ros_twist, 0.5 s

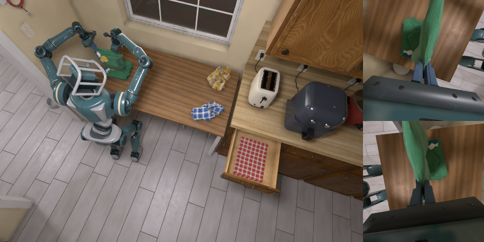R 482 -20 1098, 5 30 -95, 100 -1 5, 7. L 482 143 1097, 4 -30 -95, -100 1 -4, 6. Base. Camera -561 -705 2278, 42 6 -91, 17 -98 2

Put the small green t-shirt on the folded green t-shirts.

right_twist: {linear: {x: -0.045, y: 0.001, z: -0.051}, angular: {x: 0.01, y: 0.07, z: 0.00}}
right_gripper: {position: 0.007}
left_twist: {linear: {x: -0.044, y: 0.000, z: -0.052}, angular: {x: 0.00, y: 0.06, z: 0.00}}
left_gripper: {position: 0.005}
cmd_vel: {linear: {x: 0.000, y: 0.000}, angular: {z: 0.000}}
